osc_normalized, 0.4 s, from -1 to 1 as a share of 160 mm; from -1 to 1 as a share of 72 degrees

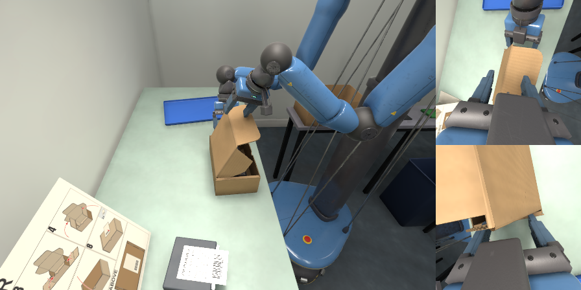R 484 -137 94, 8 43 -90, 98 -22 -2, 81. L 491 -34 258, 22 -43 -88, -95 9 -29, 58. Base. Camera 732 532 635, -23 -72 -65, -96 28 2

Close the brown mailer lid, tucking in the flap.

[0.000, 0.000, 0.000, 0.000, 0.000, 0.000, -0.72, -0.024, -0.006, -0.049, -0.001, 0.000, 0.028, -0.24, 0.000, 0.000, 0.000]
